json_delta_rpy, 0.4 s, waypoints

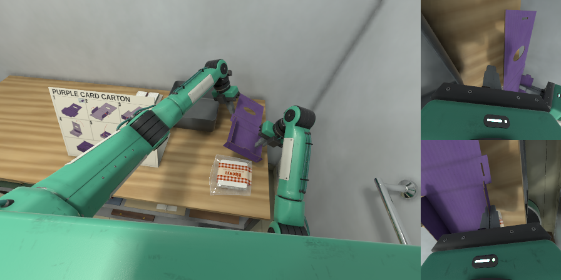R 557 -161 87, 9 41 -91, -18 -89 -42, 1. L 726 -51 106, -16 -40 -90, -44 -79 43, 0. Base. Camera 130 5 697, 58 5 -81, 8 -100 0

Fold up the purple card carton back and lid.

{"right": {"position": {"x": -0.9, "y": -0.5, "z": 0.0}}, "left": {"position": {"x": -24.2, "y": -25.3, "z": 39.6}, "rotation": {"roll": 2.9, "pitch": 5.6, "yaw": 13.6}}, "base": {"forward": 0.1, "left": 0.0, "turn_left": 0.0}}
